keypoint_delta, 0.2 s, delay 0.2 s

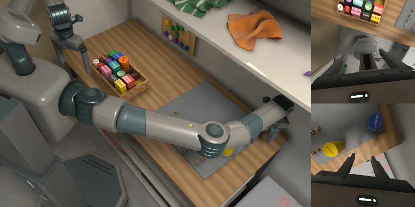R 479 1059 620, 0 100 0, 100 0 3, 63. L -357 838 879, 0 100 0, 90 0 -44, 128. Base. Camera 1177, 0 79 62, 100 0 0

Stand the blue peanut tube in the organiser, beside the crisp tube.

R501501499500500500500500500 L502500498499500501499499501 B489460585
